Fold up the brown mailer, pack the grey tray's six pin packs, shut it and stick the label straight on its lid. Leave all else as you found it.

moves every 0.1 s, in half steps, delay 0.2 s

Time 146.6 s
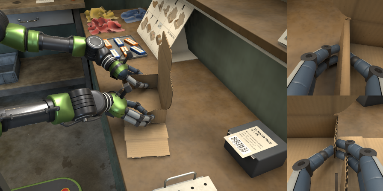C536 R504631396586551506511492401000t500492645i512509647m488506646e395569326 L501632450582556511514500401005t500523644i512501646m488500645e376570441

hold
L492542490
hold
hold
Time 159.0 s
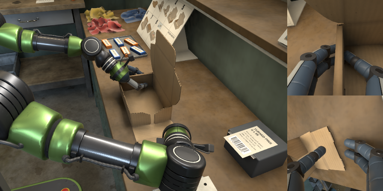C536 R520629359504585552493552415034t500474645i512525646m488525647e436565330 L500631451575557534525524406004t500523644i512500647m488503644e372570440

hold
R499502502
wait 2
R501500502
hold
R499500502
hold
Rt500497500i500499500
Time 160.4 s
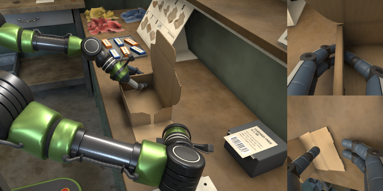C536 R520630360504586552493552415044t500458646i512518647m488518648e436565330 L500631451575557534525524406004t500523644i512500647m488503644e372570440

Rt500499500
hold
hold
hold
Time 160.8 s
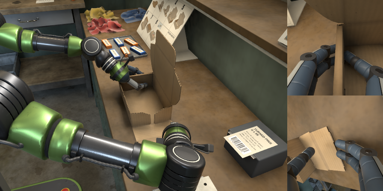C536 R520630360504586552493552415040t500452646i512508646m488508647e436565330 L500631451575557534525524406004t500523644i512500647m488503644e372570440

R498514506
R497526510
R496530514500502500500
R498520514
R496510514
R496504515
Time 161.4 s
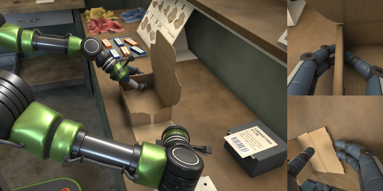C536 R520633361504586552493552415040t500452646i512508646m488508647e437565330 L500631451575557534525524406004t500523644i512500647m488503644e372570440

R493504517
R495502517i500501501
R496496514i500502502m500502501
R494490513i500501501
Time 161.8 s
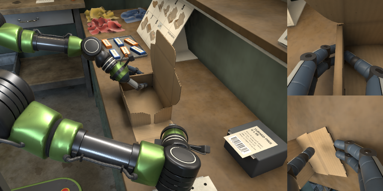C536 R520634363504586552492552415039t500452646i512507646m488507646e436565331 L500631451575557534525524406004t500523644i512500647m488503644e372570440

R494482513m500499501
R494474513i500499499m500495500
R494466515m500489497
R493462517m500484494
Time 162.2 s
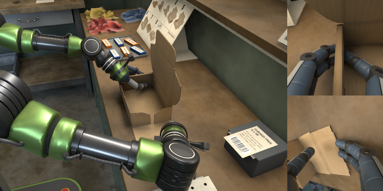C536 R519632364505586551492551415043t500452646i512509648m488514649e435566331 L500631451575557534525524406004t500523644i512500647m488503644e372570440

R490462522
R488464528
R489468534
R488474536
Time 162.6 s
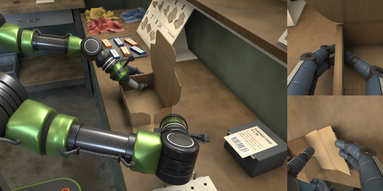C536 R519627365505586551492551414042t500452646i512508647m488513648e432566332 L500631451575557534525524406004t500522644i512499647m488503644e372570440

R491480535
R493486525
R505494491
R514504456
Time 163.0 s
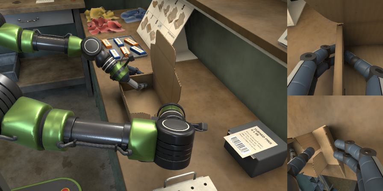C536 R518622369504586551493551415036t500452646i512508647m488502644e430567333 L500631451575557534525524406004t500522644i512500647m488503644e372570440

R519530437
R516554440
R508568463
R502568486
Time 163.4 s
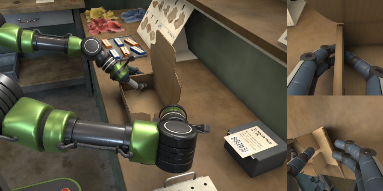C536 R519622366504586552492552415035t500452646i512508647m488500644e431567332 L500631451575557534525524406004t500523644i512500647m488503644e372570440

R498548501
R499528504
hold
hold
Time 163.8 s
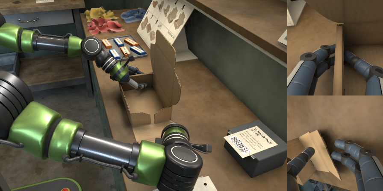C536 R520632361504585552492552415035t500452646i512508647m488499644e436565330 L500631451575557534525524406004t500522644i512500647m488503644e372570440

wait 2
Ri500501501m500505502
Rm500508503
Ri500502501
hold
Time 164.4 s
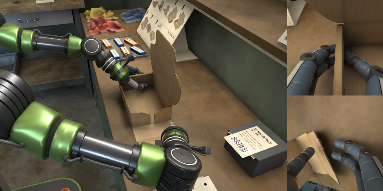C536 R520634361504586552492552415035t500452646i512508646m488500644e436565330 L500631451575557534525524406004t500522644i512500647m488503644e372570440

Ri500503500
Rm500501500
Ri500503500m500501500
Ri500503501
hold
Ri500502502
hold
Ri500501502
Ri500501502
hold
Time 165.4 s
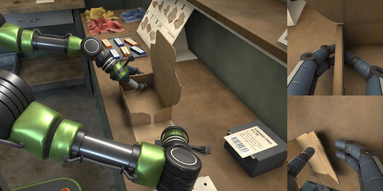C536 R520633361504586552492552415039t500452646i512508647m488508646e436565330 L500631451575557534525524406004t500522644i512500647m488503644e372570440

R498500506
R494502521i500502500
R489502543i500503498
R485500558i500504498
R483494564i500504498
R484484562i500503499
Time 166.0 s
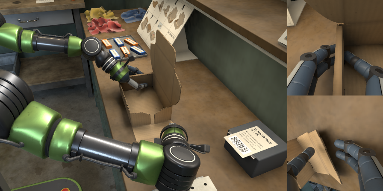C536 R519634364504586552492552415039t500452646i512508647m488508647e435565331 L500631451575557534525524406004t500522644i512499647m488503644e372570440

R485476556i500500501
R487468548502498499500i500498501
R489462543504498499500i500497501
R490462537506496500500m500498499
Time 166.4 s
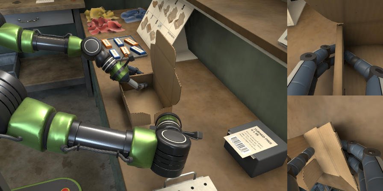C536 R517632373504586551492551415041t500452646i512511645m488509647e431567334 L500631451575557534525524406004t500522644i512500647m488503644e372570440

R491462533508496500500m500495498
R492466531508496500500m500492497
R492472529506496500500m500489496
R493480527m500488496
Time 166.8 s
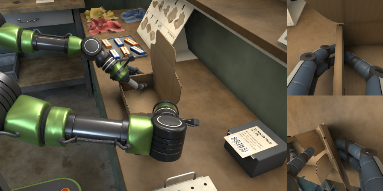C536 R515626379504584553494554416041t500452646i512508646m488511647e428567335 L500631451575557534525524406004t500522644i512499647m488503644e372570440

R494486523m500490497
R495492519m500495499
R496494515m500502502
R495494517502498501500m500509504
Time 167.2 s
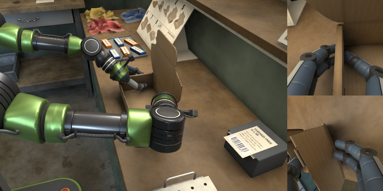C536 R514622383503583556495556417036t500452646i512508646m488502644e427568335 L500631451575557534525524406004t500522644i512500647m488503644e372570440

R495494519m500515505
R494490523504496501500m500517504
R493484525504496499500m500512501
R490476528503494497500m500501498
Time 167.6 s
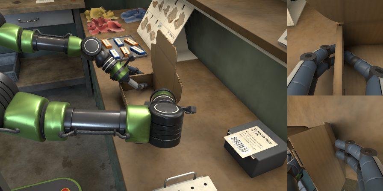C536 R513621386502583556496556417041t500452646i512508646m488510648e427568336 L500631451575557534525524406004t500522644i512500647m488503644e372570440

R487470532502492492500i500498500m500492497
R484464535504490485500i500496500m500489498
R480462538504488476500i500494499m500486497
R477464541501488471500i500498500m500485497
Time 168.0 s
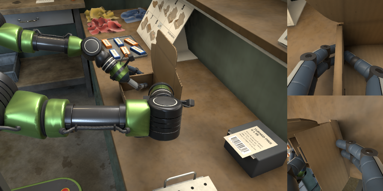C536 R512618390502582557499558418045t500452646i512510647m488518648e426568336 L500631451575557534525524406004t500522644i512500647m488503644e372570440

R474472545498488470500i500501500m500484495
R475480547491490471500m500483493
R472494551485492471500
R474508551477492471500i500501500m500498498
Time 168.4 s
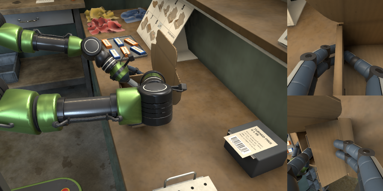C536 R509612396510581558512557419038t500451646i512506647m488506647e421569337 L500631451575557534525524406004t500522644i512499647m488503644e372570440

R474520549472494472500m500512504
R482518535477496477500m500518507
R489514520m500521508
Rm500522507
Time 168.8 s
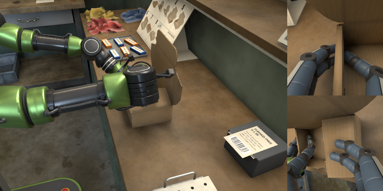C536 R505612403520584550524545414034t500451646i512508647m488498642e416570337 L500631451575557535525524406004t500523644i512500647m488503644e372570440

Rm500522506
Rm500515504
Rm500503501
hold
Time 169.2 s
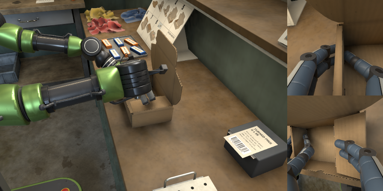C536 R504614405525586545527539412044t500451646i512508647m488518650e413570337 L500631451575557535525524406004t500523644i512500647m488503644e372570440

Rm500504498
Rm500485495
Rm500479492
hold
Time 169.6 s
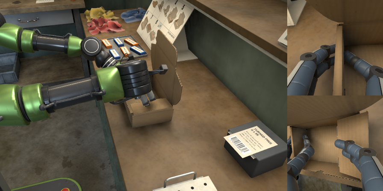C536 R504614405525586545527539412046t500451646i512508647m488521650e413570337 L500631451575557535525524406004t500522644i512500647m488503644e372570440

Rm500483494
Rm500491498
Rm500500503
Rm500510506
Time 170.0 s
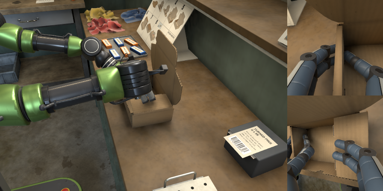C536 R504614405525586545527539412035t500451646i512508647m488499642e414570337 L500631451575557535525524406004t500522644i512500647m488503644e372570440

Ri500501500m500514505
Rm500517505
Rm500516503
Rm500516503
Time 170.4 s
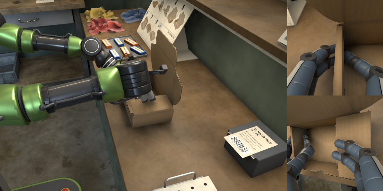C536 R504614405525586545527539412036t500451646i512508647m488502645e413570337 L500631451575557535525524406004t500523644i512500647m488503644e372570440

Rm500512502
Rm500504501
Rm500496500
hold
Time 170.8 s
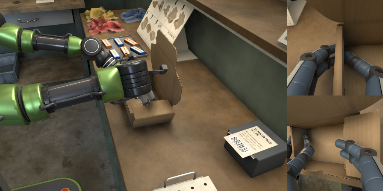C536 R504614405525586545527539412045t500451646i512508647m488517648e413570337 L500631451575557535525524406004t500523644i512500647m488503644e372570440

R509484484506500508500m500497500
R523460459513500520500
R539444425519500528500m500500501
R550446399522500527500m500499500
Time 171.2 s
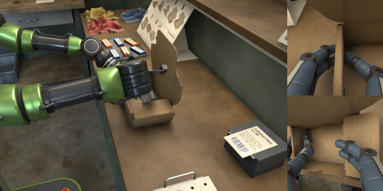C536 R504614405524586546527539412043t500451646i512508647m488513648e414570337 L500631451575557535525524406004t500523644i512500647m488503644e372570440

R551462379519500522500
R550478368514500516500
R540498364512498509500
R533522362508496500500
